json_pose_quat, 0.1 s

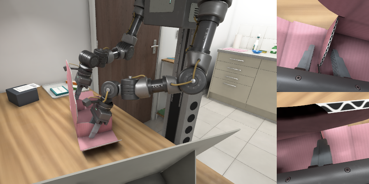R 547 -61 86, 36 1 -93, 3 -100 0, 0. L 522 166 18, 46 2 -89, 3 -100 0, 38. Base. Camera 611 764 468, -42 -82 -40, -90 43 6
{"right": {"position": [0.547, -0.061, 0.086], "rotation": [0.004, -0.983, -0.017, -0.183], "gripper": 0.000}, "left": {"position": [0.522, 0.166, 0.018], "rotation": [0.004, -0.972, -0.017, -0.236], "gripper": 0.038}, "base": [0.000, 0.000, 0.000]}

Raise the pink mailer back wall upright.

{"right": {"position": [0.550, -0.062, 0.079], "rotation": [0.003, -0.983, -0.017, -0.182], "gripper": 0.001}, "left": {"position": [0.523, 0.165, 0.013], "rotation": [0.004, -0.972, -0.016, -0.236], "gripper": 0.004}}
